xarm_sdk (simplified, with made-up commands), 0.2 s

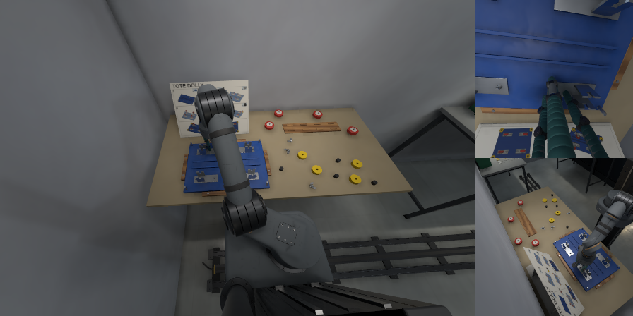R 551 255 38, 0 0 -100, -75 66 0, 41. Base. Camera 11 164 734, 56 -4 -83, -6 -100 0
arm.set_servo_cartesian([550.9, 255.3, 38.1, -179.9, -0.1, -131.7])
arm.set_gripper_position(274)
base.move(0.0, 0.0, 0.0)

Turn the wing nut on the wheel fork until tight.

arm.set_servo_cartesian([550.8, 255.0, 38.2, -180.3, -0.3, -105.0])
base.move(0.0, -0.2, 0.0)
